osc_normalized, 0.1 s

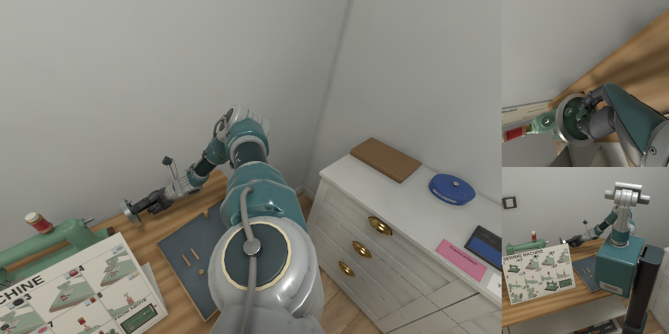R 538 -450 144, 67 74 -11, 46 -52 -72, 19, tips 13 29 124, 24 62 125, 5 63 125, -10 42 56, -22 41 51. Base. Head -80 43. Camera 68 -89 754, 13 -72 -68, -99 -17 0

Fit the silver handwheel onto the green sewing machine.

[0.082, 0.035, 0.043, 0.096, -0.062, -0.003, 0.92, 0.008, 0.000, -0.002, -0.002, -0.008, -0.002, 0.000, 0.000, 0.000, -0.005, 0.010, -0.008, 0.000, 0.000, 0.000, 0.000, 0.000, 0.000, 0.000, 0.000]
